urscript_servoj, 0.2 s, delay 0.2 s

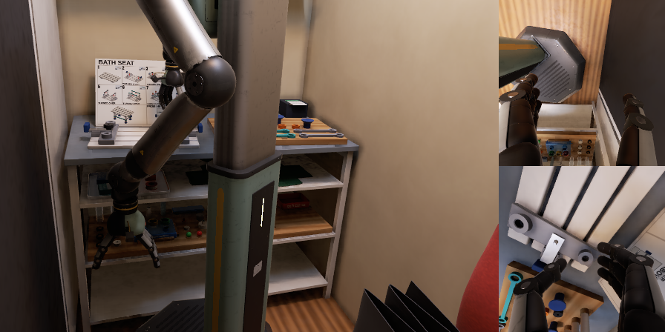R joints 63 60 -88 100 -71 -17 136, 452 -356 922, 0 -1 -100, 98 -18 0, 48, tips 0 -33 145, 23 32 146, 0 32 147, -23 32 146. L joints -49 2 0 97 0 -48 -131, 75 251 671, 0 2 -100, 66 75 2, 126, tips 0 76 145, 23 -74 147, 0 -74 147, -23 -74 147. Torso joints 903. Base. Camera -645 889 1301, 47 -81 -35, -85 -52 6
servoj([1.1051, 1.0554, -1.5406, 1.7377, -1.2364, -0.2924, 2.3803]) # right
rq_move(159) # right
set_thumb([0.000, -0.033, 0.145]) # right
set_index([0.023, 0.032, 0.146]) # right
set_middle([0.000, 0.032, 0.147]) # right
set_ring([-0.023, 0.032, 0.146]) # right
servoj([-0.8557, 0.0268, 0.0034, 1.6938, 0.0030, -0.8402, -2.2808]) # left
rq_move(0) # left
set_thumb([0.000, 0.076, 0.145]) # left
set_index([0.023, -0.074, 0.147]) # left
set_middle([0.000, -0.074, 0.147]) # left
set_ring([-0.023, -0.074, 0.147]) # left
set_torso([0.903])
set_base([0.000, 0.000, 0.0000])

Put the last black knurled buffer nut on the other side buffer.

servoj([0.9983, 1.3461, -1.5083, 1.8117, -1.1174, -0.2396, 2.4347]) # right
rq_move(158) # right
set_middle([0.000, 0.033, 0.147]) # right
servoj([-0.8547, 0.0270, 0.0034, 1.6932, 0.0031, -0.8410, -2.2808]) # left
set_base([0.000, 0.000, 0.0005])
